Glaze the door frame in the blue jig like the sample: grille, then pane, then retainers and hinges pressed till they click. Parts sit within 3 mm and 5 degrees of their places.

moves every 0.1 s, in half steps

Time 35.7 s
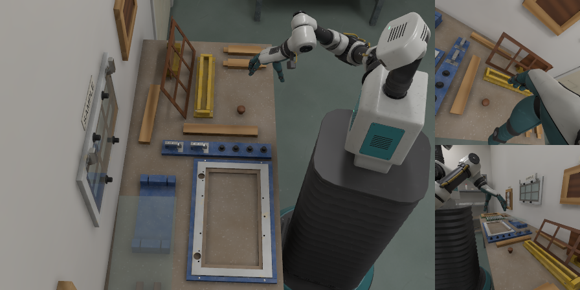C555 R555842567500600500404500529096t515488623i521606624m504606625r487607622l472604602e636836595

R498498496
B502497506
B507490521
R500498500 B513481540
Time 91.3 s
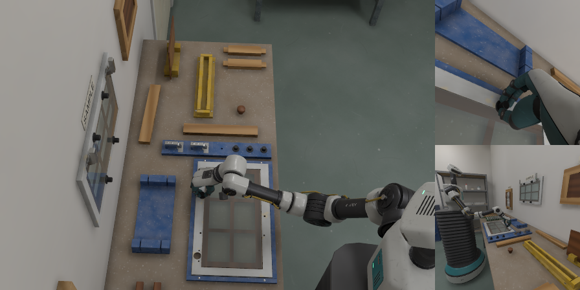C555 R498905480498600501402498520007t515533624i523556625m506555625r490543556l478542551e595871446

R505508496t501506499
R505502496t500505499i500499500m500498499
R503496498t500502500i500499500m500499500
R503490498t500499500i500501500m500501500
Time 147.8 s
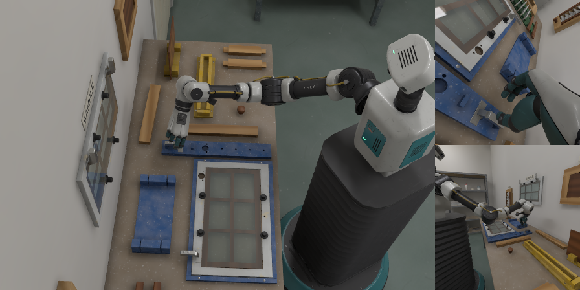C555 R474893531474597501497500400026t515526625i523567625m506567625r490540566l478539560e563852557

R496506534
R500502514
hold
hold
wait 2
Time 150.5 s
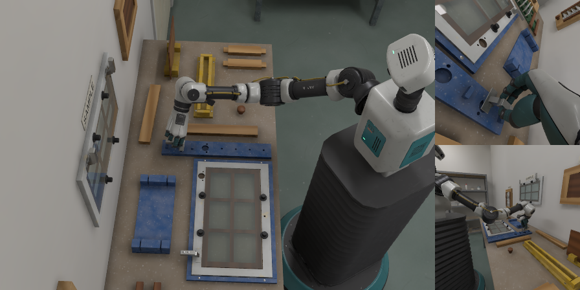C555 R473896531473596501497500400011t515534624i524561625m506560626r490541558l479540553e563852557

R556458422500500506500
R564472410500500506500r500501499l500501499
R564488408500500504500
R560500414500500504500
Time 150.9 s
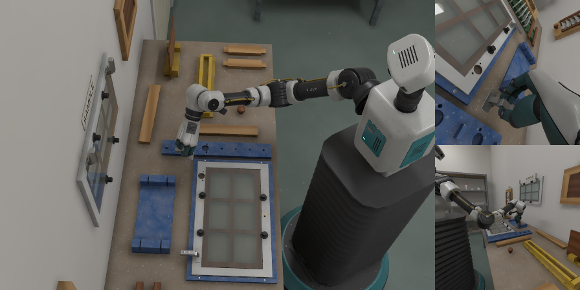C555 R483891516470595502497501400011t515534624i524561625m507560626r490542557l478541552e571859559

R554510424498500504500r499501499l500501499
R546516436498500504500
R534518452
R524514466500500502500
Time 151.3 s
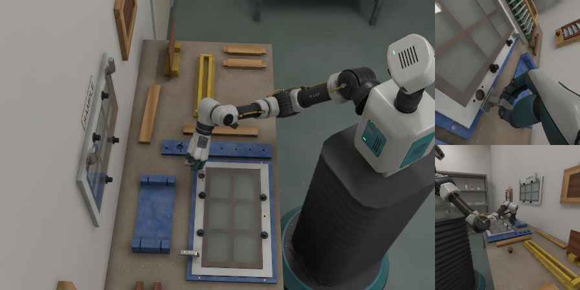C555 R492894503468595501497500400011t515534624i524561625m507560626r489543556l478542551e577867554

R514508482
R508500492
hold
hold
R504504498500496508500
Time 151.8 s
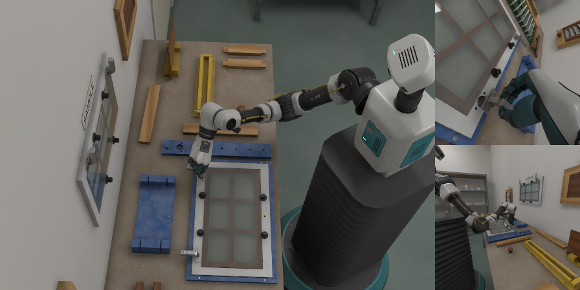C555 R493895501467595501497500400011t515534624i524561625m507560626r489543556l478542551e578869552

R506512496500494514500
R508518498500494512500
R504516498
R502514500
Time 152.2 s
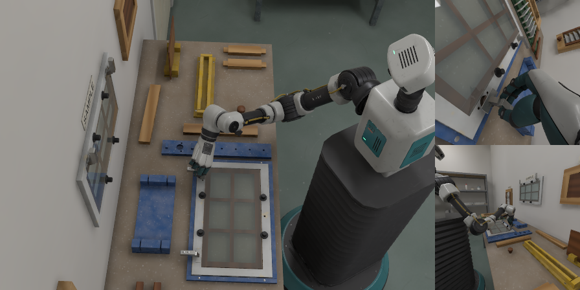C555 R494898501461592500500500400011t515534624i524561625m507560626r489543556l478542551e581871553

R504512498
R506508498502500502500
R506504496
R504502498500500500500
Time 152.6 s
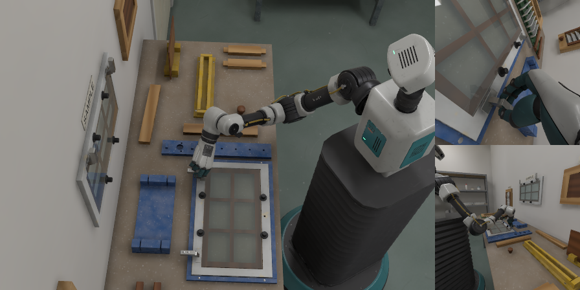C555 R494901501461592501500501400011t515534624i524560625m507560625r489543556l478542551e582872552

R502498500500500496500
R500498502500500494500
R500500502500500492500
R498500500500500490500
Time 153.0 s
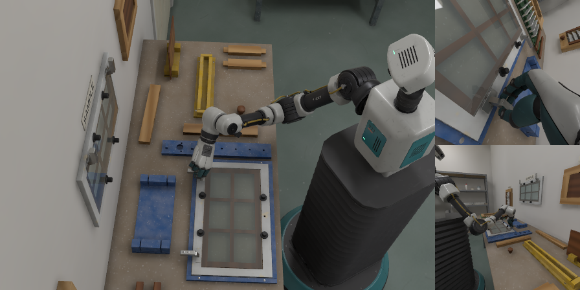C555 R494901501464593500500500400011t515534624i524560625m507560625r489543556l478542551e581871552

R498500498500500488500
R496502498500500486500
R498502498500500488500
R498500498500500492500
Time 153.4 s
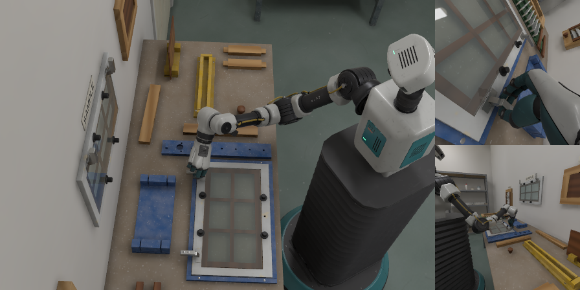C555 R493902501471596500500500400011t515534624i524560625m507560625r489543556l478542551e578870549

hold
hold
hold
Rt501508498i499497499m500496499
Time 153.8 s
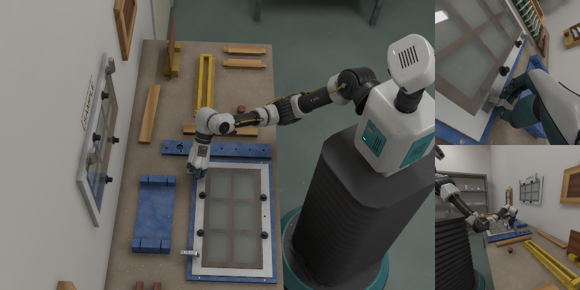C555 R493902501473596500500500400011t515534624i524560625m507560625r489543556l478542551e577870548

Rt500499500i500499500m500499500
R504496500t500498500i500502500m500502500
Rt500496500i500504500m500504500
hold
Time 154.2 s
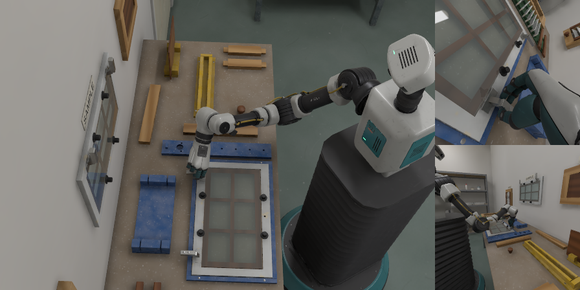C555 R493902501473596500500500400017t515531625i524563625m507563626r489543556l478542551e577870549

hold
Rr500500503l501498502
Rr500499504l500499503
Rr501498507l501498506
Rr500499504l500499503
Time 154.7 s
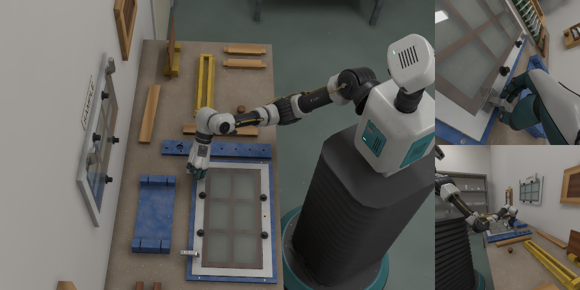C555 R493902501473596500500500400020t515529625i524565625m507564626r490541560l478540554e577870549

R506496500498500498500r500501504l500500502
R512498500496502494500r500500502l500500502
R516498500496504492500r500500502
R516500500496504492500
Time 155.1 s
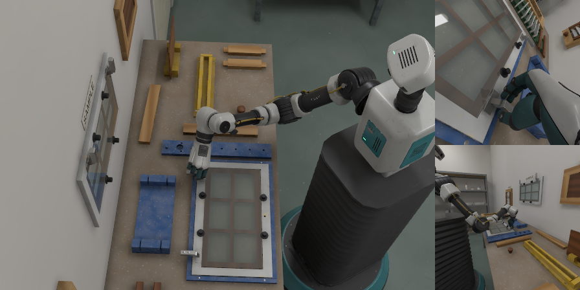C555 R494903501476597499499498400020t515529625i524565625m507564626r490541564l478540558e577869550

R514502500496502494500r500500501l501500501
R514506500r500499501l501500501
R512506500500500498500
R508504500r500499501l500500501
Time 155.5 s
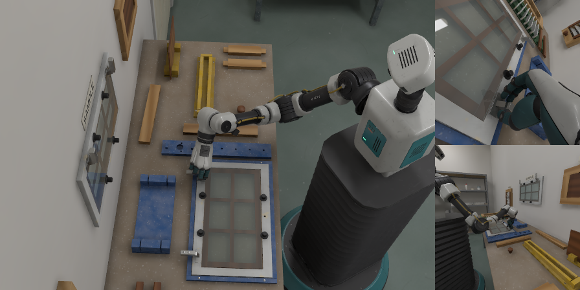C555 R497904501479598497498497400020t515529625i524565625m507564626r490540565l479540559e579870551

R504502500
R504500500
hold
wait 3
R502502498
